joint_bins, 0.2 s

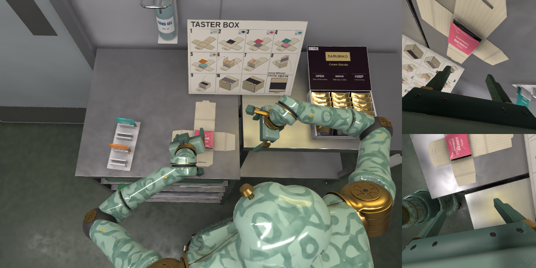R joints 55 50 -56 127 -146 109 145, 395 -171 961, 11 23 -97, 91 -41 0, 110. L joints 56 34 -76 121 42 -85 -75, 483 50 940, 66 -31 -68, 18 95 -25, 81. Torso joints 352. Base. Camera 117 144 1934, 33 -13 -93, -35 -94 0

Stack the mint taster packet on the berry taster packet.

128 128 128 128 128 128 128 255 119 140 155 125 144 139 171 189 128 128 128 128
